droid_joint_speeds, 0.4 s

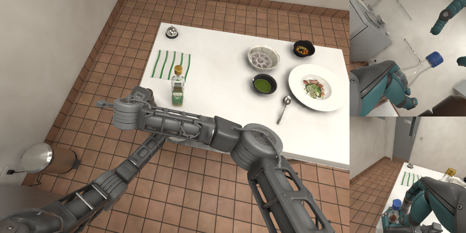R joints 63 -7 -86 87 23 -87 106, 461 226 206, 5 30 -95, 98 -18 0, 50, tips 14 14 124, 21 79 125, 4 79 125, -12 80 122. L joints 11 -2 -26 62 96 102 19, 506 290 82, 77 64 2, 64 -77 0, 0, tips 18 -15 125, 20 -29 98, 6 -32 93, -9 -30 91. Torso joints 539. Base. Head 11 69. Camera 215 11 778, 35 7 -93, 20 -98 0

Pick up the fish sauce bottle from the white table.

[0.00, 0.00, 0.00, 0.00, 0.00, 0.00, 0.00, 0.47, 0.000, 0.000, 0.000, 0.000, 0.000, 0.000, 0.000, 0.000, 0.000, 0.000, 0.000, 0.000, 0.00, 0.00, 0.00, 0.00, 0.00, 0.00, 0.00, 1.00, -0.009, 0.004, 0.002, 0.000, 0.000, 0.000, -0.001, -0.001, 0.002, 0.003, 0.007, -0.011, 0.000, 0.000, 0.000, 0.000, 0.00, 0.00]
